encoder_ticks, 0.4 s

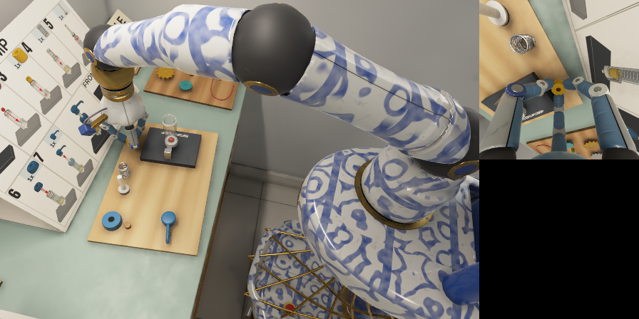R joints -24 62 -37 72 39 58 26, 637 41 37, 1 0 -100, 72 -70 0, 18, tips 0 -18 146, 14 8 145, -14 8 145. Torso joints 538. Base. Camera 310 412 653, 10 -56 -82, -93 -33 12
1770,2749,1625,2869,2490,2711,2346,18,0,-18,146,14,8,145,-14,8,145,538,0,0,2048

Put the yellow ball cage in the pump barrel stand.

1742,2638,1595,2935,2444,2756,2345,3,0,-12,143,5,3,141,-5,3,141,538,0,0,2048
